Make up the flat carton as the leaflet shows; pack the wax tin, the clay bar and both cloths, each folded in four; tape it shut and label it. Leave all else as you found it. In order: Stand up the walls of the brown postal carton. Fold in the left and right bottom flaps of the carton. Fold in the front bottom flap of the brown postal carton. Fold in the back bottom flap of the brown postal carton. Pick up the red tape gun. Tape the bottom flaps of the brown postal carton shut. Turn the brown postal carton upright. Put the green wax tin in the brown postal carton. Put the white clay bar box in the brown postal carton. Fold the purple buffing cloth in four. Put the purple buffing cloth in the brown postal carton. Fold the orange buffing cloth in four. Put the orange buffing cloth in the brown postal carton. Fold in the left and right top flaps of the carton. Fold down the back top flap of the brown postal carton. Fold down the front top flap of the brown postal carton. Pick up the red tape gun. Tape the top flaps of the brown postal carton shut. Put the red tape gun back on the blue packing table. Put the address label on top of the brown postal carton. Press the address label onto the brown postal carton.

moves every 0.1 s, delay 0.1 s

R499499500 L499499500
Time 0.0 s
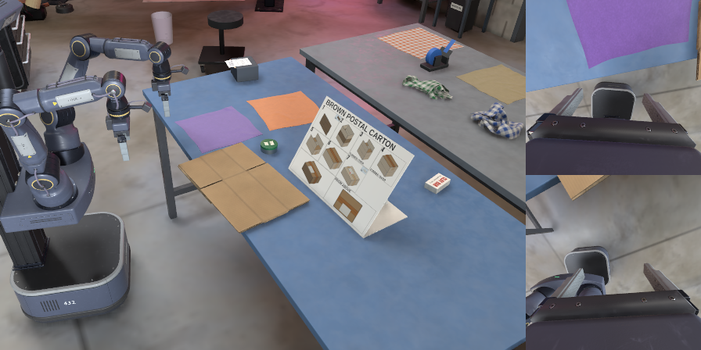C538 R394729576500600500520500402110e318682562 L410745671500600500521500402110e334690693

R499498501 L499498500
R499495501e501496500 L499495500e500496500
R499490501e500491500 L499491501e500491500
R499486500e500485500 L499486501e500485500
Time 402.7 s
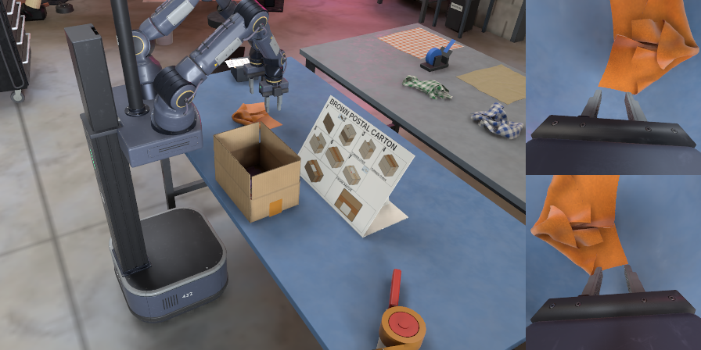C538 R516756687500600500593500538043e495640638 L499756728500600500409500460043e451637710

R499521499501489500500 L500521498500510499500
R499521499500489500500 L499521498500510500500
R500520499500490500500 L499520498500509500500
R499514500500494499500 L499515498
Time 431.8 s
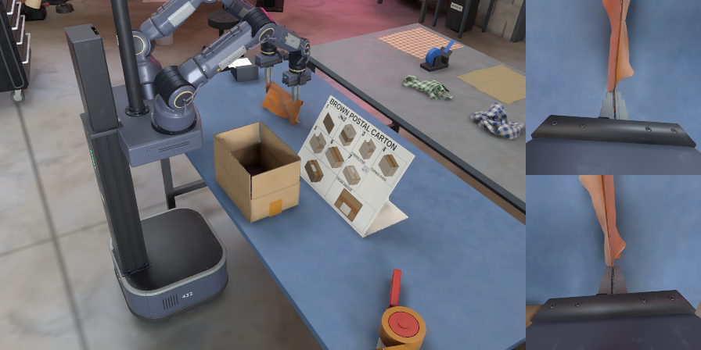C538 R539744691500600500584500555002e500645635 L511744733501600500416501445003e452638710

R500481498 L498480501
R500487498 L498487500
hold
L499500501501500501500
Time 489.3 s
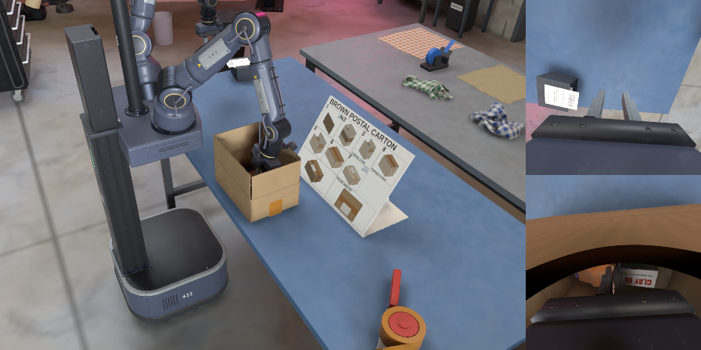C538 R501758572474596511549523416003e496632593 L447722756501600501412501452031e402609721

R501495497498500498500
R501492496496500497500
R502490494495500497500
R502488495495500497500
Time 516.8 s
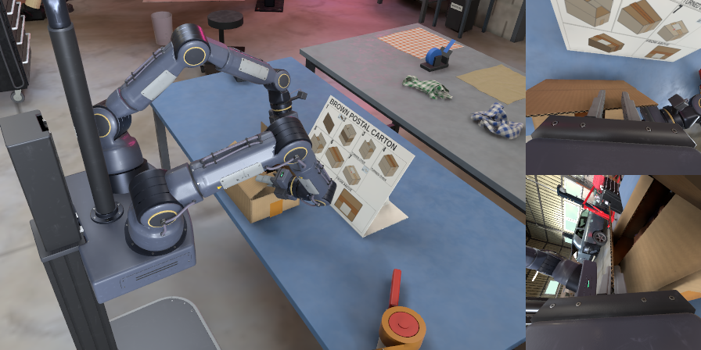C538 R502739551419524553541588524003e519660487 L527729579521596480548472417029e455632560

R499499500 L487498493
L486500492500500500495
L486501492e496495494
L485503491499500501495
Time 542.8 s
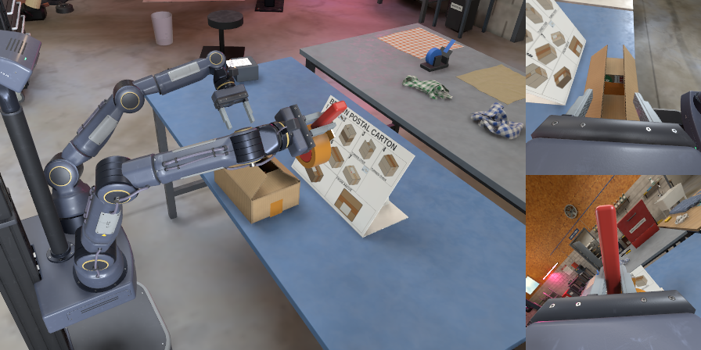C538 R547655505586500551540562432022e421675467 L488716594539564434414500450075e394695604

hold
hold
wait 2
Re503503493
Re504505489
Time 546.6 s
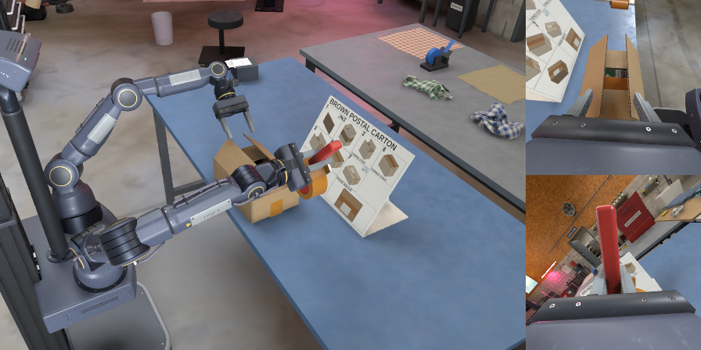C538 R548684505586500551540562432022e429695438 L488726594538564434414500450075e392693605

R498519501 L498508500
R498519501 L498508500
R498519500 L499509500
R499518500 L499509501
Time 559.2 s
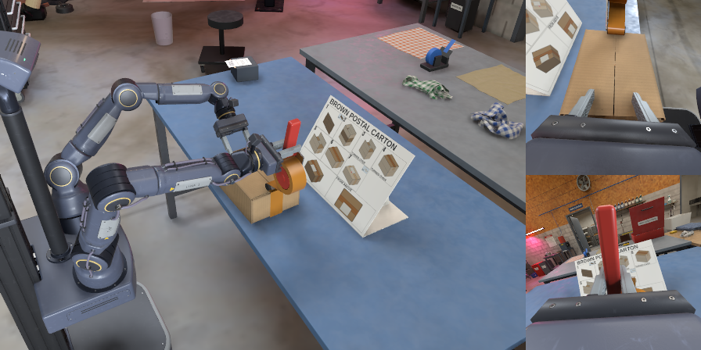C538 R530696538585500552551520417022e419676462 L488744594539563433414500450069e392695608

R494497508497500498500
R490497514495500497500
R486498520493500496500
R484499524492499495500
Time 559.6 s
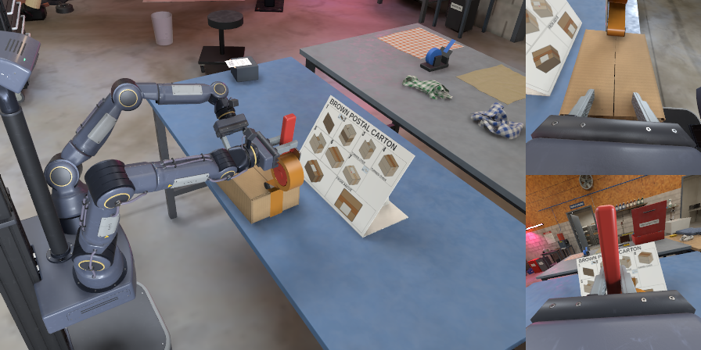C538 R527695542585500552552514416022e418675464 L488744594539563433414500450069e392695608

R484500525492499495500
R484502525492500495500
R483503526491500495500
R484504526491500496500
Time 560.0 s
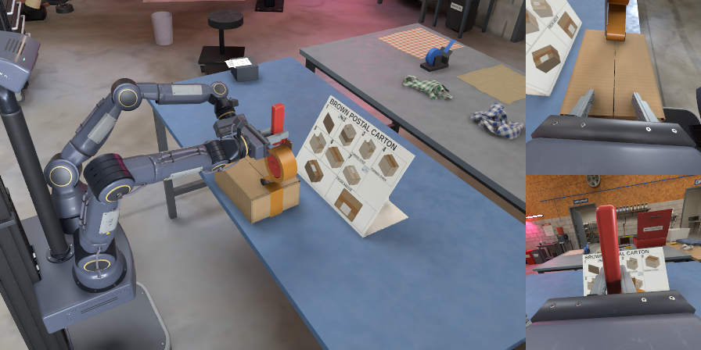C538 R521693552585499552552501415022e417673468 L488744594539563433414500450069e392695608

R484504526491500496500
R484505526492500496500
R484505527492499496500
R484505526492499496500
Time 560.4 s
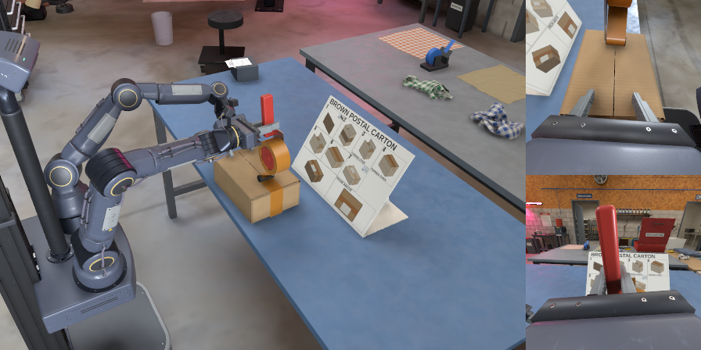C538 R514693562585499552552488415022e417673472 L488744594539563433414500450069e392695608

R484505527492499496500
R484505526493500496500
R484504526493500496500
R483503526493500497500
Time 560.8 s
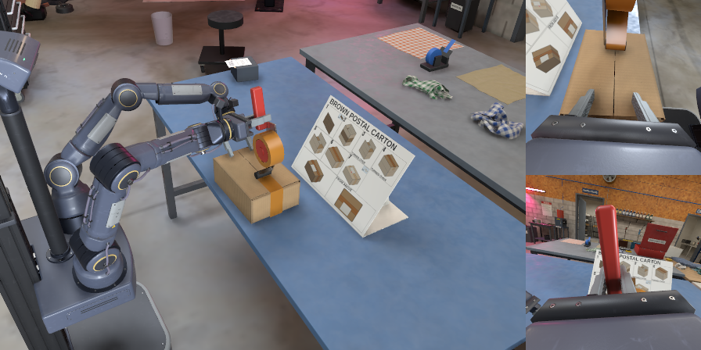C538 R508693572585499552550473418022e419672477 L488744594539563433414500450069e392695608

R485502524494500497500
R486502522495499497500
R488502519496499497500
R488502517496500498500
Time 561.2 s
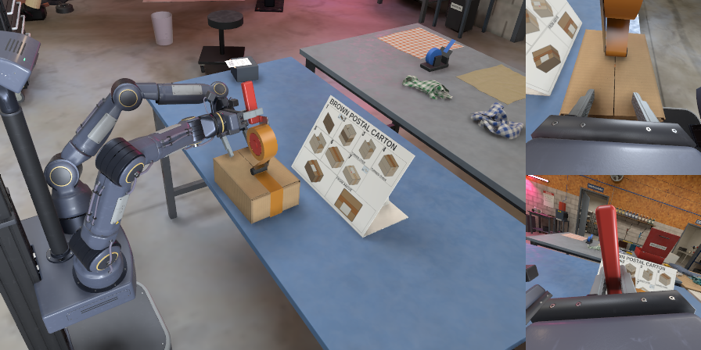C538 R502694582585500553549463421022e420673482 L488744594539563433414500450069e392695608

R489502517497500498500
R492501511498500499500
hold
hold
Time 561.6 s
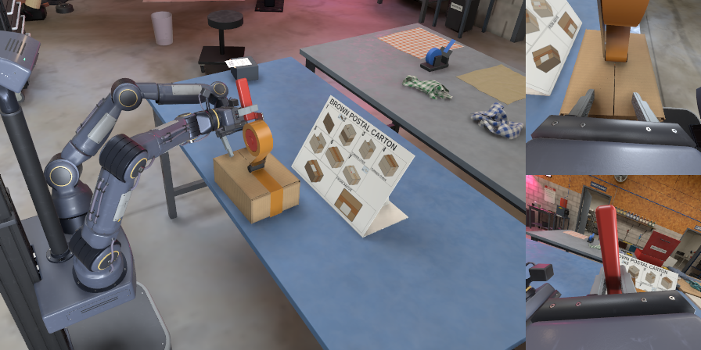C538 R499694587585500553548458423022e421673487 L488744594539563433414500450069e392695608

hold
hold
Le499503506
Le497505513
Le496507517
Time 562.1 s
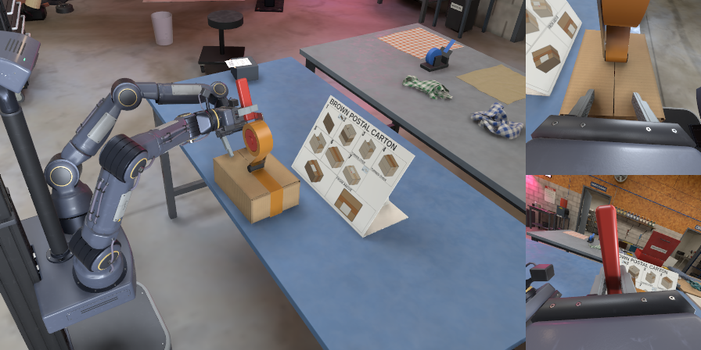C538 R499694587585500553548459423022e421673487 L488744594539563433414500450069e391695609

Le496508517
Le497509516
Le497509516
Le498510516
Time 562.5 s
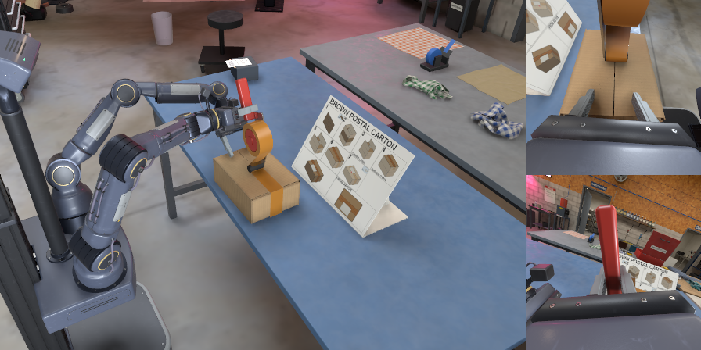C538 R499694587585500553548459423022e421673487 L488744594539563433414500450069e389698615

Le498511515
hold
hold
L499509500502500501500
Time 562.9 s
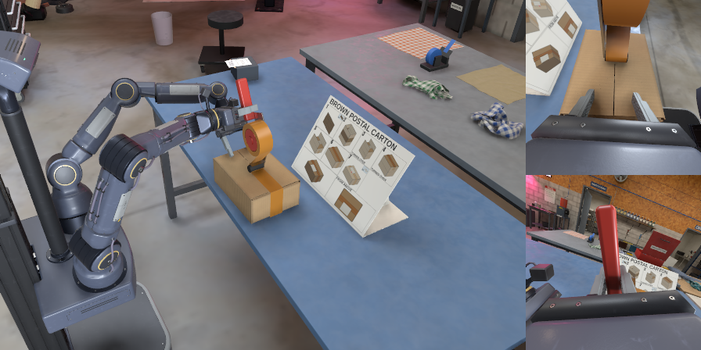C538 R499694587585500553548459423022e421673487 L488744594539563433414500450069e388701621

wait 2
L500506500
L499502500
L499498500501499501500
L498495500500498500500
L496493500499496499500
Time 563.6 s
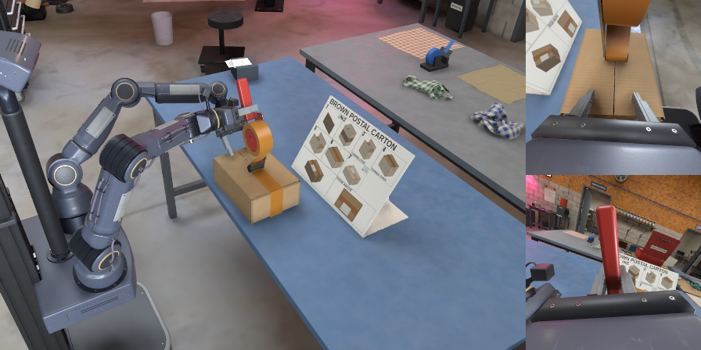C538 R499694588585500553548459423022e421673487 L488744594539563433414500449069e387701620

L494492500498495498500
L493494500497493497500
R499500500 L493495500496492497500
L493496498496490496500
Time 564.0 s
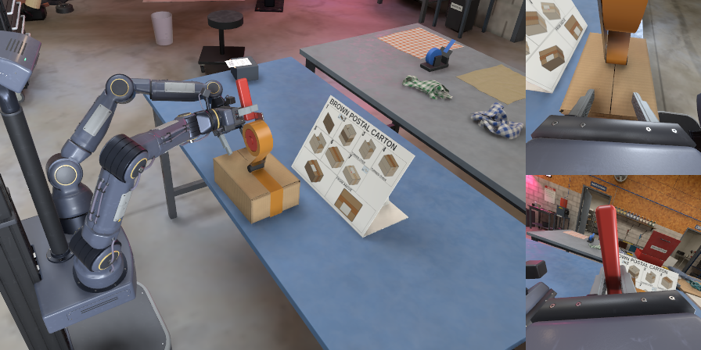C538 R499694587585500553548459423022e421673486 L486741594545561434418500443069e382697622

L494497496496489495500
L495497495496489494500
L495497495496489494500
L495498494495488494500
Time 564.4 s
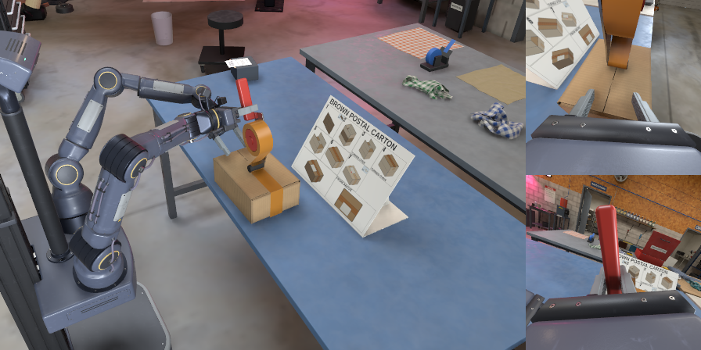C538 R499694588585500553548459423022e421673487 L484740593559553439427502431069e373692624

L495498493495488494500
L495498494496488495500
L495498494496488494500
L495498494496489494500
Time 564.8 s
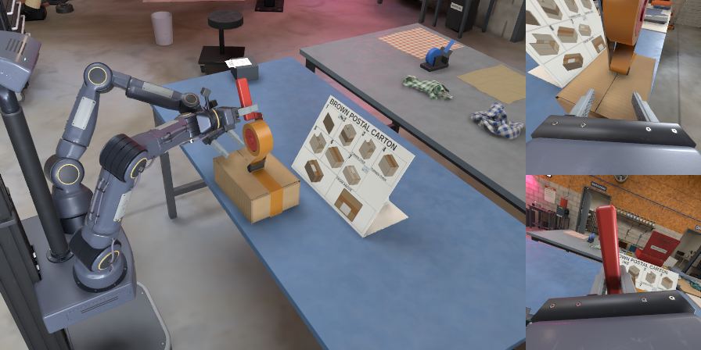C538 R499694588585500553548459423022e421673487 L482739591573544447440502420069e365689625

L495498494495489494500
L495498493496488494500
L496500493496488495506
L498500491497488495500
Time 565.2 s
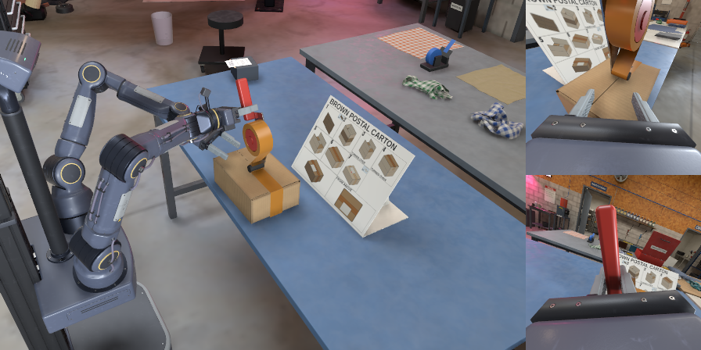C538 R499694588585500553548459423022e421673487 L480739588584534458455501411069e360692631

L501500491498487495511
L502500490499487496500
L503500489500486496505
L504500488500487495500
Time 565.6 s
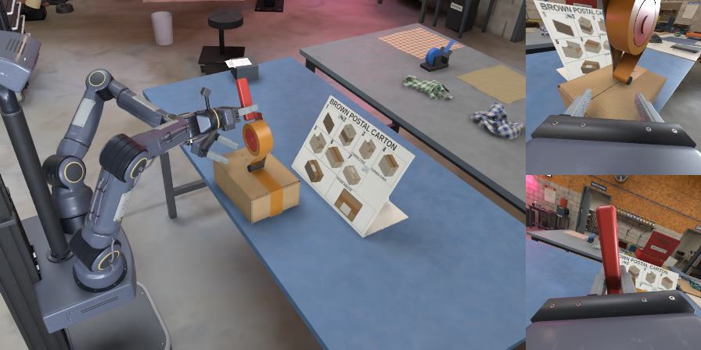C538 R499694588585500553548458423022e421673487 L480739585592528473472500404080e362705641

L504500487499487495505
L503500488499486496500
L503500488500486496505
L503500488500486496500e532510487
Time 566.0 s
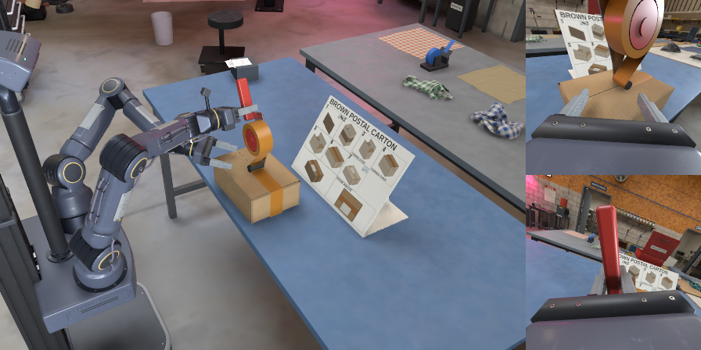C538 R499694588585500553548458423022e421673487 L482740580597522491491501400090e372713641

L502501488500487496505
L502501488500487496500
L504501488500488495500
L506502486500488495500
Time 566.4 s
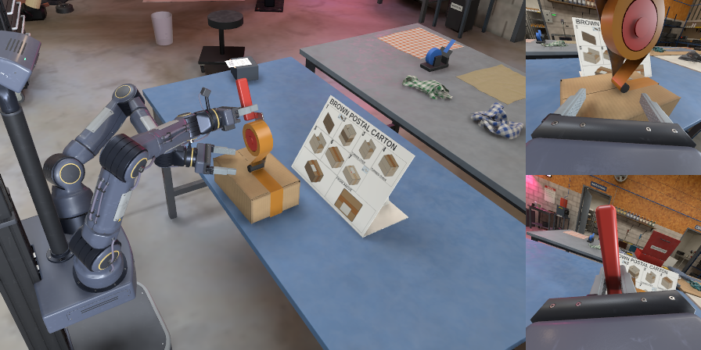C538 R499694588585500553548459423022e421673487 L483740575598516509509501400100e385716635

L506503486500490496500
L507503485501491496500
L507503486501492496500
L504501490501495497500
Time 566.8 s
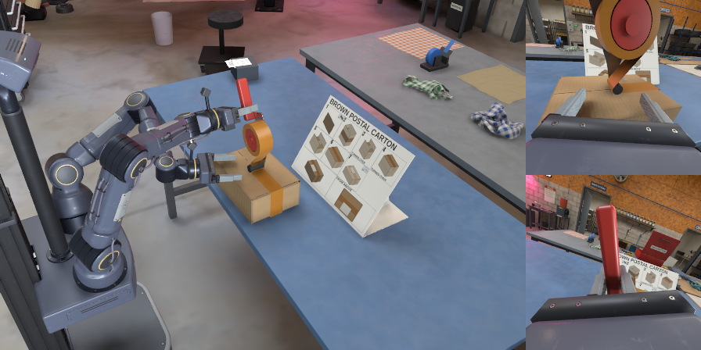C538 R499694588585500553548459423022e421673487 L486741570597510524524500403100e397718624

L501500496
L499500500500499500500
hold
hold
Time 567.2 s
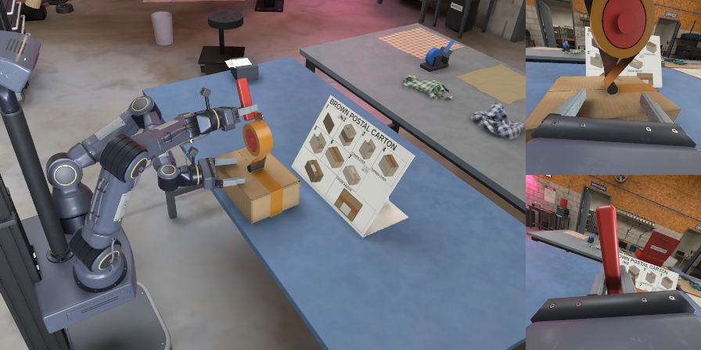C538 R499694588585500553548459423022e421673487 L487742567595507529529500404100e401719620

Le501506503
Le504521507
Le507537511
Le509548510
